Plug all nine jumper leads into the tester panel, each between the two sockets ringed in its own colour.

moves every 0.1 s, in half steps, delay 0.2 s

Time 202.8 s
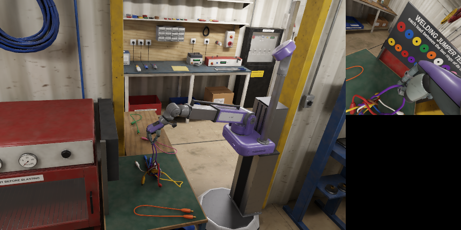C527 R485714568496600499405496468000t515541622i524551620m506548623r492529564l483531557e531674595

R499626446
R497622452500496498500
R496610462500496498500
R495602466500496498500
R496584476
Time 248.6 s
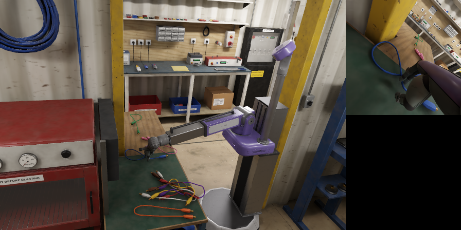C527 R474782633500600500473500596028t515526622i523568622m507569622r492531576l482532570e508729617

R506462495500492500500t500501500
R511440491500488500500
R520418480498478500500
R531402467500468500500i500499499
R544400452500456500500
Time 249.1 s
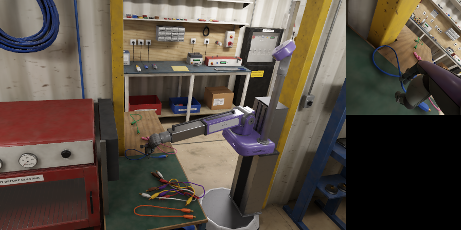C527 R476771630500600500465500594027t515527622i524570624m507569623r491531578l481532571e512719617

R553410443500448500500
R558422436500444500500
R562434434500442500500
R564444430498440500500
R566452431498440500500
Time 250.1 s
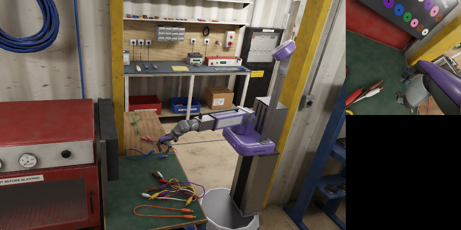C527 R506740596500600501402500521027t515527622i524568623m507569623r491531578l481532571e553693609

R564492430498438498500
R556496436498444498500
R545500449498452498500
R535502463498464500500
R522502476498476500500
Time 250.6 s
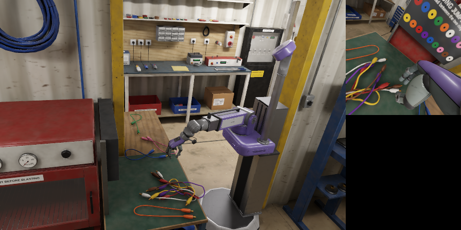C527 R521739579500600501404500471027t515527622i524568623m507569623r491531578l481532571e565692608

R513502489498486498500
hold
hold
R500498502
hold
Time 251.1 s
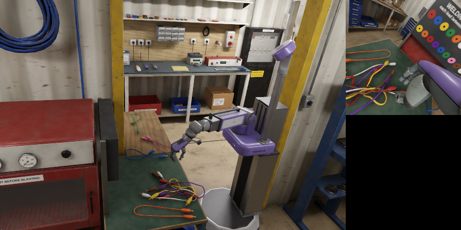C527 R524739576500600500409500459027t515527622i524568623m507569623r491531578l481532571e566692608

R500500502
R501510506500496500500
R501524510500490500500
R504550516500480500500
R504576520500472500500
R504600524500466500500
R506612522500464500500
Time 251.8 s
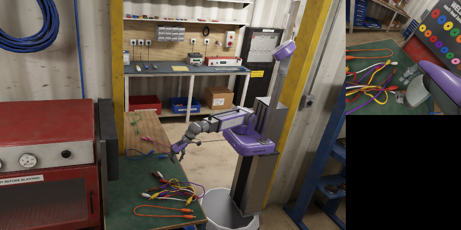C527 R524747577500600500413500451027t515527622i524568623m507569623r491531578l481532571e565700612

R506608520500468500500
R506592516498474500500
R503566512498482500500
R503540508500490500500
R501516506
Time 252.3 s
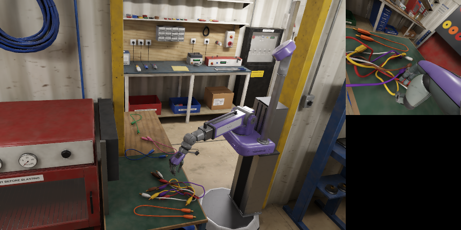C527 R525773582500600500430500429027t515527622i524568623m507569623r491531578l481532571e562721619

R500504504
R500498502
hold
hold
R500504502
R500512502
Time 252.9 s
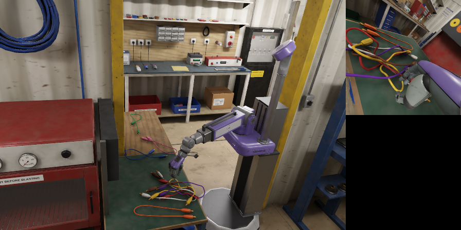C527 R526777582500600500431500427027t515527622i524568623m507569623r491531578l481532571e562723620

R500520502
R498522502
R498522502
R500520502
R502516502
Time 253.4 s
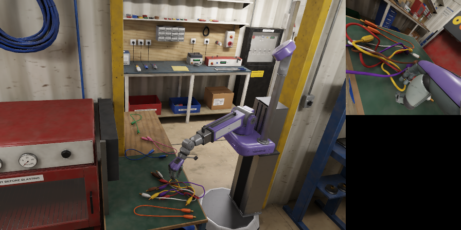C527 R525782582500600500431500427027t515527622i524568623m507569623r491531578l481532571e561727620

R500510502
R500504502
hold
Rt500501500i500501500m500499500
Rt500504500i500498500m500496500
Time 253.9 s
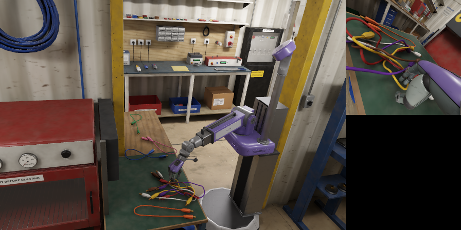C527 R525784582500600500431500427026t515527622i524569623m507568623r491531578l481532571e561729619

Rm500496500
Rt500504500m500496500
Rt500504500i500498500m500496500
Rt500504500i500498500m500496500
Rt500504500i500498500m500496500
Rt500504500i500498500m500495500
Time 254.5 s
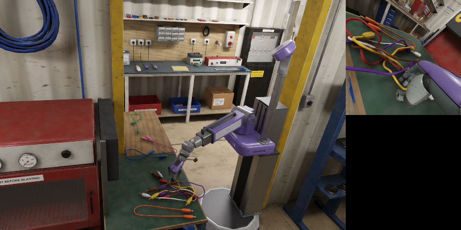C527 R525784582500600500431500427016t515533622i524566623m507562623r491531578l481532571e561729619

Ri500498500m500495500
Rt500503500i500497500m500495500
Rt500504500m500495500
Ri500497500m500494500
Rt499505500i500497500m499493500
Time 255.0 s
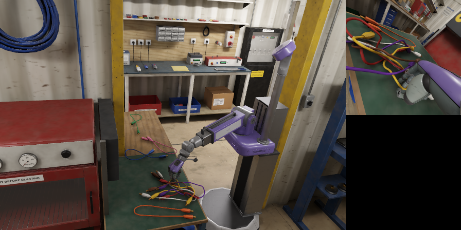C527 R525784582500600500431500427008t516536622i524562623m507557624r491531578l481532571e561729619

Rt499506500m499492499
Rt499507499i500497499m499491498
Rt500503499i500496499m500496498
hold
Ri499500500
Ri500501500
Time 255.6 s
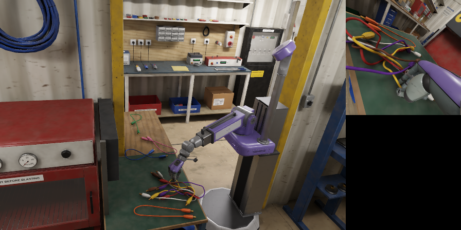C527 R525784582500600500431500427005t516536624i524558622m507555625r491531578l481532571e561729619

hold
hold
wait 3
Rt500508497i499503501m499493497
Rt501517493i499499500m499488495r500499497l501499497
Rt502525488i498494498m498484492r500499496l502499496
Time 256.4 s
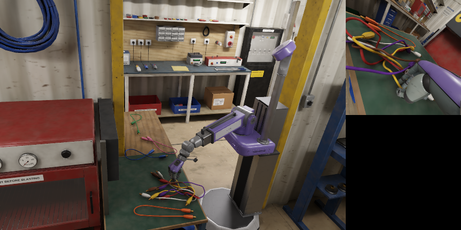C527 R525784582500600500431500427006t516536623i524559622m507555625r491531578l481532571e561729619

Rt503527487i499491497m498483491
Rr500499496l502500496
Rr500499496l502500496
Rr500499496
Rr500499496l501499496
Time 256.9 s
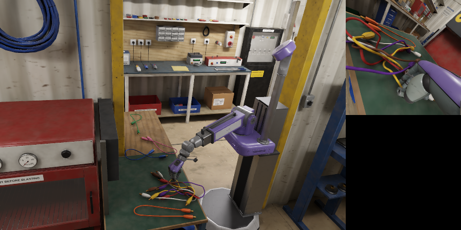C527 R525784582500600500431500427002t515538623i523557621m506555625r491530574l483531565e561729619

Rr500499496l501499496
Rr500499496
Rr500499496l500500497
Rr500500496
Rt504528485i499493498m499482490r500500496
Rt504529485r500500496l501501499
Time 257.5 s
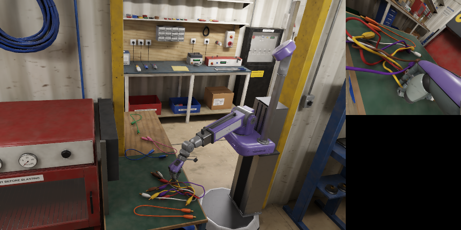C527 R525784582500600500431500427002t515539623i523557621m506554625r492529567l483530558e561729619

R497496508
R492492517500504500500r500500497
R477484530500512500500
R462472548500522500500
R446458561500530500500
R432442569500536500500
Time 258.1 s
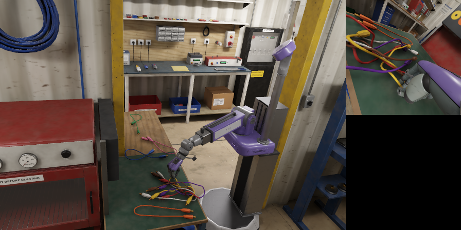C527 R521781587500600500426500433002t515539622i523558622m507555625r492528565l483531556e559727623

R428426563500538500500
R431410553500534502500
R437394538500528502500
R450384525500522502500
R463374510500516500500
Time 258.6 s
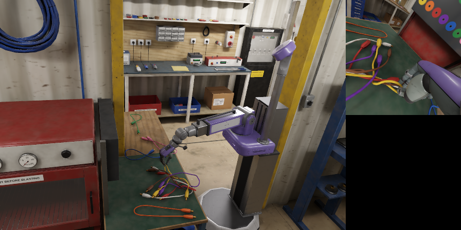C527 R504762601500600500410500457001t515539622i523557621m507555625r492528565l483531556e549711629

R474370500500512500500
R481368492500510500500
R491368485500508502500
R496370478
R500370478500504502500
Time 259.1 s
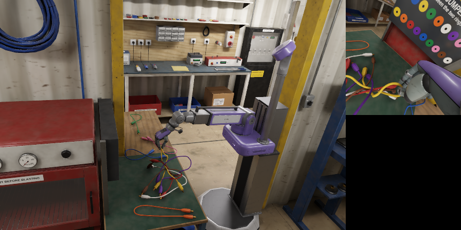C527 R497730600500600500405500467001t515539622i523557621m507555625r492528565l483531556e544685625

R504372478
R508372475498502502500
R509372473498502504500
R511374473499502506500
R513372471497502506500
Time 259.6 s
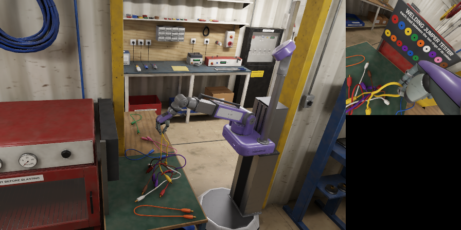C527 R498698594498600499405498470001t515539622i523557621m507555625r492528565l483531556e544658618

R513374471497502506500
R515372470497500506500
R517372470497500508500
R515380472497500508500
R516394476497500508500
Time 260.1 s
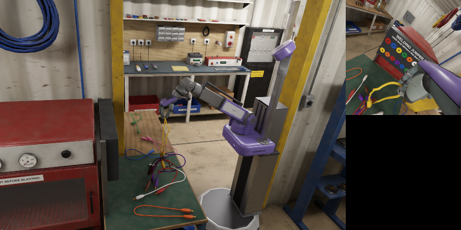C527 R501666585492600497405491471001t515539622i523557621m507555625r492528565l483531556e548632611

R512418483499500506500
R509444491498500504500
R506468495
R504484500
hold
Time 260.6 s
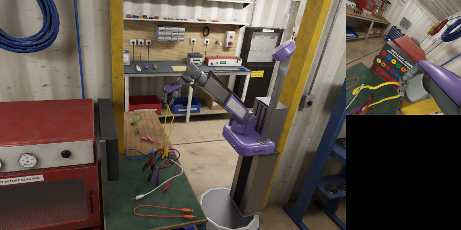C527 R503648580487599496405486471001t515539622i523557621m507555625r492528565l483531556e551617607

R502496504
hold
hold
hold
R503496506
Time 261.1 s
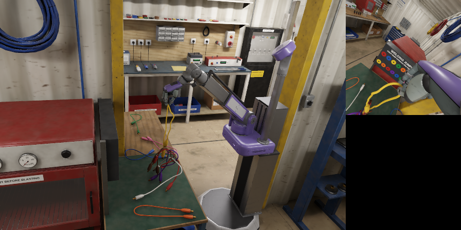C527 R503648580487599496405486471001t515539622i523557621m507555625r492528565l483531556e551617607

hold
hold
hold
hold
hold
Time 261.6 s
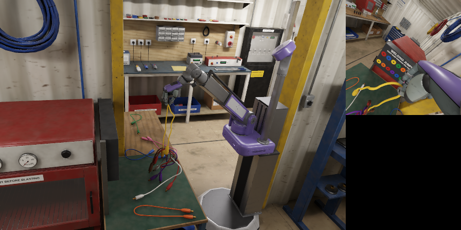C527 R503648580487599496405486471001t515539622i523557621m507555625r492528565l483531556e551617607

hold
hold
hold
hold
hold
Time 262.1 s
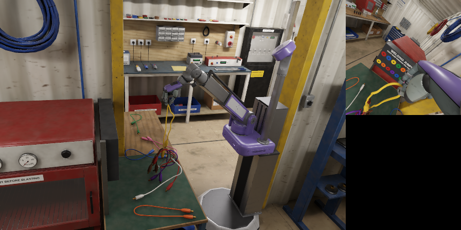C527 R503648580487599496405486471001t515539622i523557621m507555625r492528565l483531556e551617607

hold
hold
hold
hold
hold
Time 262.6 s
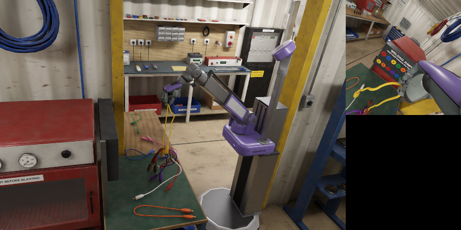C527 R503648580487599496405486471001t515539622i523557621m507555625r492528565l483531556e551617607

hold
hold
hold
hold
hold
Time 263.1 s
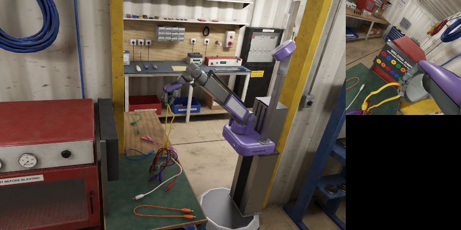C527 R503648580487599496405486471001t515539622i523557621m507555625r492528565l483531556e551617607

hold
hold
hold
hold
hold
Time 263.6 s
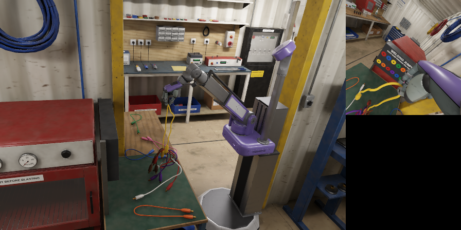C527 R503648580487599496405486471001t515539622i523557621m507555625r492528565l483531556e551617607

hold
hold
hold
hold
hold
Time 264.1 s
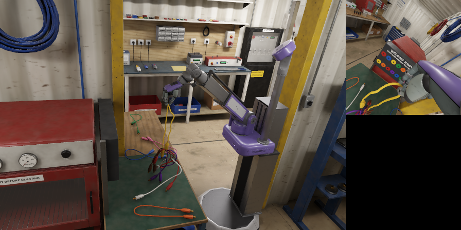C527 R503648580487599496405486471001t515539622i523557621m507555625r492528565l483531556e551617607

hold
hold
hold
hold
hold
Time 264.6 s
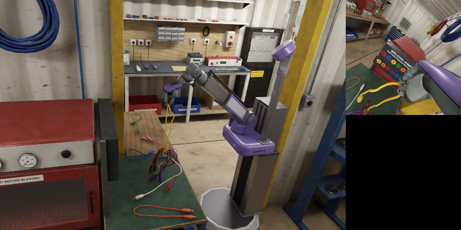C527 R503648580487599496405486471001t515539622i523557621m507555625r492528565l483531556e551617607

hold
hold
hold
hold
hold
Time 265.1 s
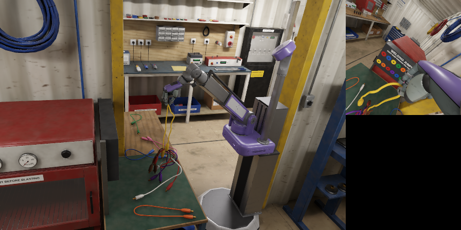C527 R503648580487599496405486471001t515539622i523557621m507555625r492528565l483531556e551617607

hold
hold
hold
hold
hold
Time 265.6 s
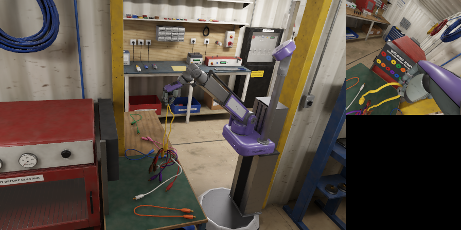C527 R503648580487599496405486471001t515539622i523557621m507555625r492528565l483531556e551617607

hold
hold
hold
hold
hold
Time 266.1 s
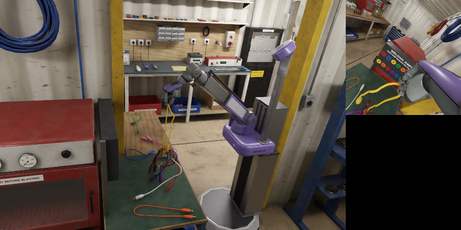C527 R503648580487599496405486471001t515539622i523557621m507555625r492528565l483531556e551617607

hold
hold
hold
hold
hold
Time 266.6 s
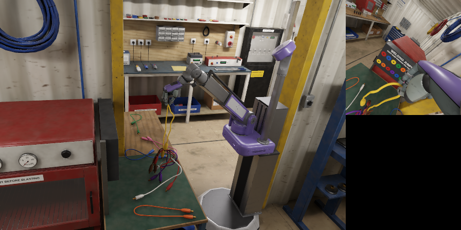C527 R503648580487599496405486471001t515539622i523557621m507555625r492528565l483531556e551617607

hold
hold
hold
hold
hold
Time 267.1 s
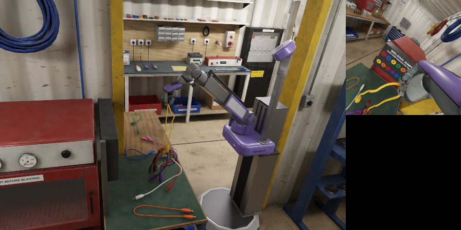C527 R503648580487599496405486471001t515539622i523557621m507555625r492528565l483531556e551617607

R493544507t504530483i498492497m497480489
R481596512t505532482i498491497m497479489
R471640515t505533481m497479488
R466634517i499491497
R464526520
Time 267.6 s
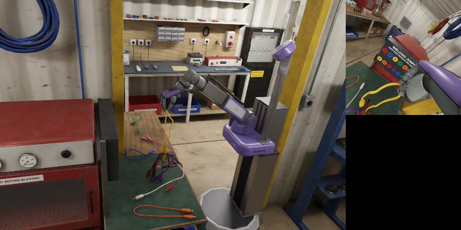C527 R500664582487599496405487471001t515540622i522556621m507555625r492528565l483531556e549632608

R466418519
R471484515
R473602513
R475538512
R477404512
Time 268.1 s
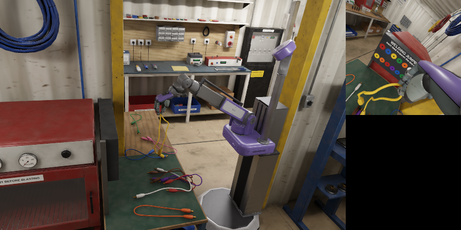C527 R491674585487599496405487471001t515540622i523556621m507555625r492528565l483531556e541640611

R483454512
R487592511
R491566507
R496436504
R508360501
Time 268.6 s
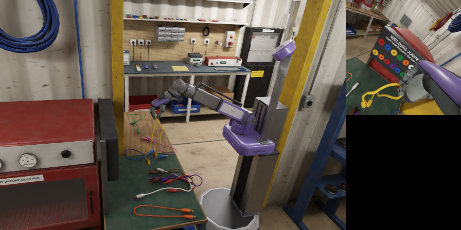C527 R486678587487599496405487471001t515540622i523556621m507555625r492528565l483531556e537642613

R514378501
R510426499
R502472502
hold
hold
